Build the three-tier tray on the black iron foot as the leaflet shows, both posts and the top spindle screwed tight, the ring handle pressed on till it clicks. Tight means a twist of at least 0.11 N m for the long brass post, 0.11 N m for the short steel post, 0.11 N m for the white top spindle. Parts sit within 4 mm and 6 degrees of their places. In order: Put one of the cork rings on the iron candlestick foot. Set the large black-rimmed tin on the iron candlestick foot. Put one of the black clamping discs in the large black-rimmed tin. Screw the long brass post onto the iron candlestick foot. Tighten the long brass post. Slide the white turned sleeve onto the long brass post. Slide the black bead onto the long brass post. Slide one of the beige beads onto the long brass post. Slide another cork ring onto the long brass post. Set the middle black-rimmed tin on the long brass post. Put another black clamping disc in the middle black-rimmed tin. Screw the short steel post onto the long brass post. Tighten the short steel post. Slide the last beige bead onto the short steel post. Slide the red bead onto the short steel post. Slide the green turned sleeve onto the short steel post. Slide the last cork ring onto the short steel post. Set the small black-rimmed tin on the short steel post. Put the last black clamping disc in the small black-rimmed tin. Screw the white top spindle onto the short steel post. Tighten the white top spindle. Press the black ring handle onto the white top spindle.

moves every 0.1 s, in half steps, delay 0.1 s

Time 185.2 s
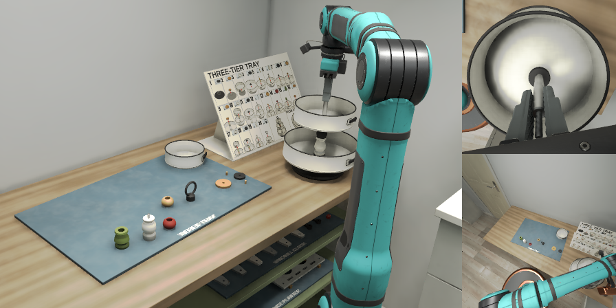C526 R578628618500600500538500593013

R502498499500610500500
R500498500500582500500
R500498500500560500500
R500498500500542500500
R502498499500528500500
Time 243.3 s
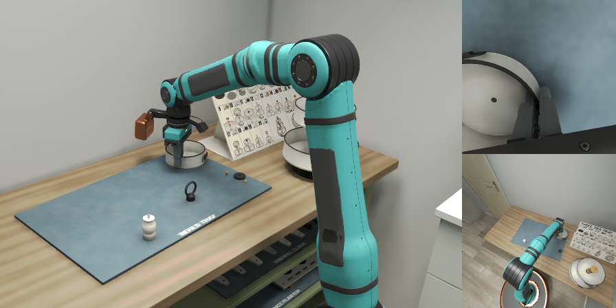C526 R468681604500600500474500403004

R502494499
R504478498
R511454499500500500500
R520416498500502500500
R531384499500504500500
R537358500502506499500
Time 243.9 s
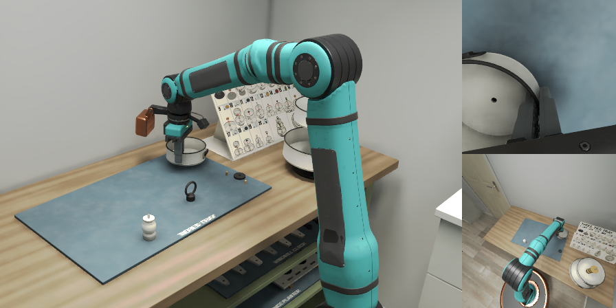C526 R469676604500600500474500403004

R543346499502506499500
R544340501502506499500
R546338500500506500500
R546340500500506500500
R546346500500506500500
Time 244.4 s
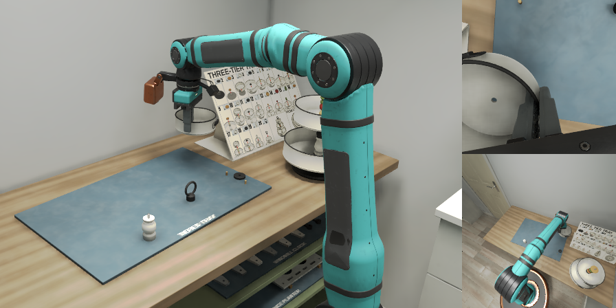C526 R476649604500600500470500405004

R553368500500508500500
R566390500500510500500
R592414502500514500500
R618428503501516497500
R639434503502520499500
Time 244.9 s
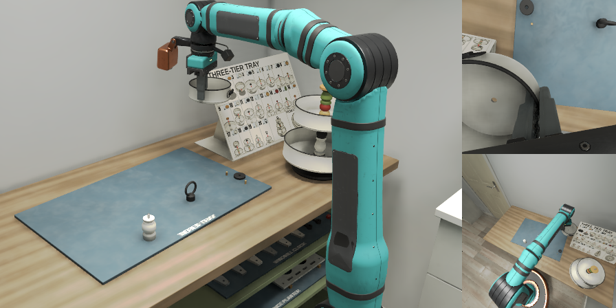C526 R486625605499600500465499406004

R651438501501520497500
R655438503502522499500
R657438502501522497500
R657438502502522499500
R657440502499522498500
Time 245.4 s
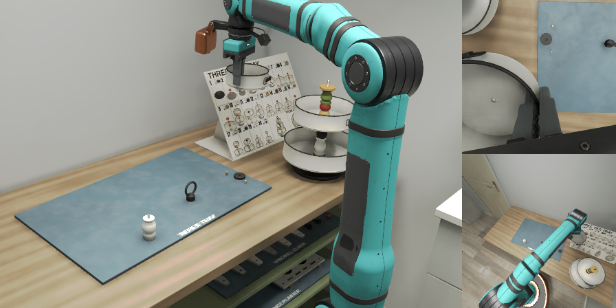C526 R513613605499600500453500412004

R657440502500522500500
R658442504499524498500
R660448505501524497500
R659460503501524497500
R648482503501520497500
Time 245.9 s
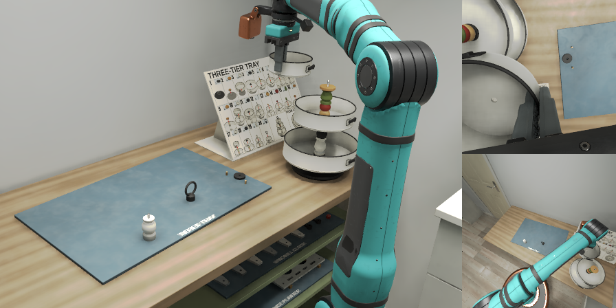C526 R542603606499600499440499420004

R631502501501518497500
R598518500501514497500
R569526501
R538522499
R519512501502502499500
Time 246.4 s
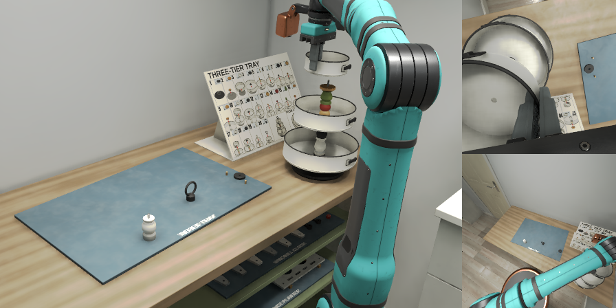C526 R565602607500600500431499427004

R506504499
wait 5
R499498498
hold
hold
R499506498
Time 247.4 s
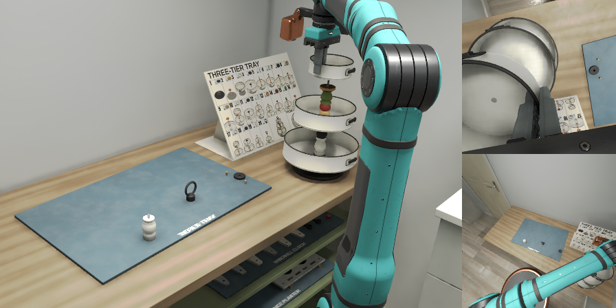C526 R568605607500600500431500428004

R499512498
R499518498
R499518498
hold
hold
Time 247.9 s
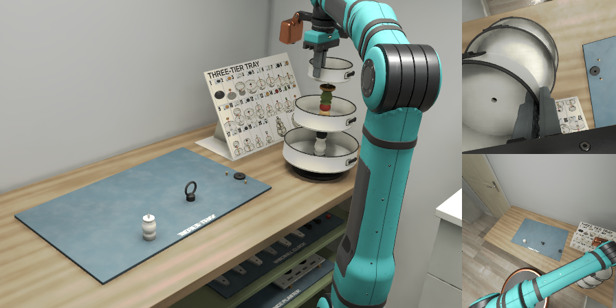C526 R567607607500600500431500428004

hold
R501498497
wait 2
R501498497
R501500497
R501504497
R501510497
